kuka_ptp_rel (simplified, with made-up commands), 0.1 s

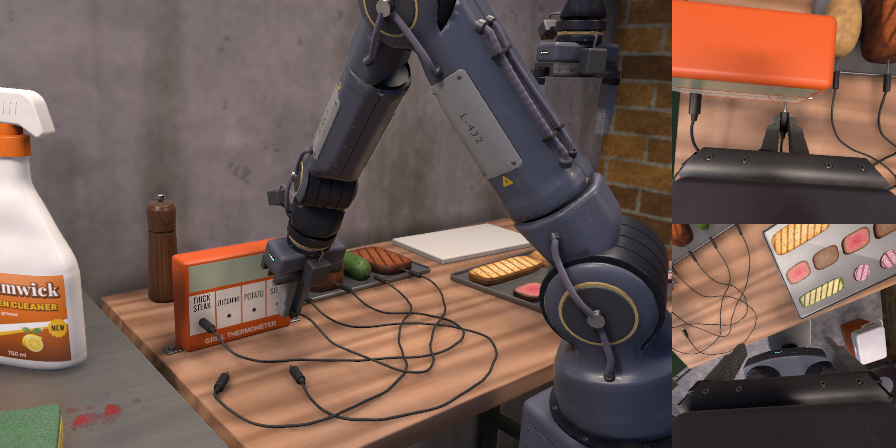R joints -48 25 -3 76 -13 93 45, 377 17 326, 0 0 -100, 0 -100 0, 110. L joints 43 19 17 112 -48 23 26, 444 431 53, 37 13 -92, 32 -95 0, 12. Torso joints 536. Camera -410 639 412, 92 -30 -25, -30 -95 2

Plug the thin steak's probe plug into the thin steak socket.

L: PTP_REL {A1 0.06, A2 0.25, A3 0.10, A4 -0.44, A5 0.18, A6 0.20, A7 -0.27}
L: GRIP(0.0)
